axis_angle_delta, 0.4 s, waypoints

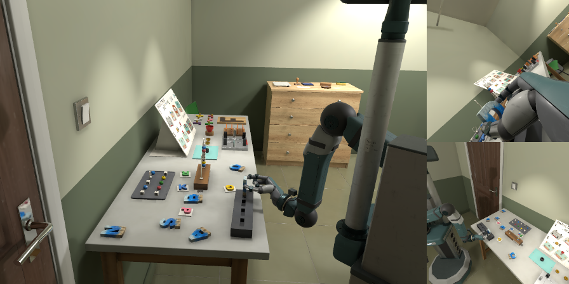R 15 593 86, -61 78 11, 79 60 16, 26, tips 15 18 124, 15 72 125, 6 45 63. Base. Camera -823 -63 635, 66 66 -35, 71 -70 2

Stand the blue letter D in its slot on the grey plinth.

position: 0.1 0.0 -0.3; rotation: 0.67 0.74 -0.03 0.2; gripper: 1.1; thumb: 0.1 1.9 -0.4; index: 0.2 -1.9 -0.5; middle: 0.0 0.0 0.0
